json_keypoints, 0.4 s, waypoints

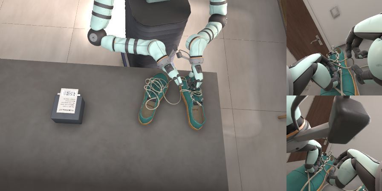R 529 -24 84, 50 49 -71, 84 -8 53, 7, tips 14 25 91, 15 54 92, 6 36 62. L 547 23 58, 37 -31 -88, -92 -25 -30, 0, tips 15 -31 90, 16 -43 92, 6 -37 55. Base. Camera 917 -356 1014, -36 14 -92, 23 97 6
{"right": {"points": [469.0, -83.1, 170.2, 517.5, -23.3, 77.1, 540.5, -25.5, 91.8], "thumb": [14.3, 25.0, 90.8], "index": [14.6, 53.7, 91.7], "middle": [5.6, 36.3, 62.3]}, "left": {"points": [503.3, 60.2, 163.3, 538.0, 20.3, 55.1, 556.4, 25.2, 61.1], "thumb": [14.6, -31.3, 90.4], "index": [16.0, -42.6, 91.7], "middle": [5.7, -37.2, 55.3]}, "base": [0.0, 0.0, 0.000]}

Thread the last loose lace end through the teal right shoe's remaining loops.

{"right": {"points": [468.3, -83.9, 170.3, 517.0, -24.0, 77.5, 539.5, -26.2, 91.7], "thumb": [14.4, 24.9, 90.9], "index": [15.1, 53.9, 91.4], "middle": [5.6, 36.3, 62.5]}, "left": {"points": [505.1, 48.9, 172.9, 537.4, 26.9, 59.0, 555.9, 31.1, 65.2], "thumb": [15.2, -34.8, 88.7], "index": [16.9, -39.1, 89.6], "middle": [5.7, -37.7, 54.9]}, "base": [0.0, -0.2, 0.001]}
